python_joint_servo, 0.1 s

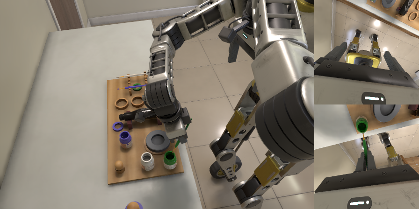R joints 67 7 -77 82 83 -100 -98, 375 35 165, -29 4 -96, -14 -99 1, 7. L joints 105 17 -71 130 -64 98 -63, 214 28 371, 0 0 -100, 0 -100 0, 110. Torso joints 456. Base. Camera 535 413 763, -16 -66 -74, -96 29 -5
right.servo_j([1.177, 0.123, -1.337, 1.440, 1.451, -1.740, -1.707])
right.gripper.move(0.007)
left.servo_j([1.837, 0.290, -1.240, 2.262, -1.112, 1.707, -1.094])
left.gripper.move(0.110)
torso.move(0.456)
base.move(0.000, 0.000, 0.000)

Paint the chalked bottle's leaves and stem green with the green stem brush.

right.servo_j([1.158, 0.118, -1.361, 1.411, 1.411, -1.709, -1.733])
right.gripper.move(0.000)
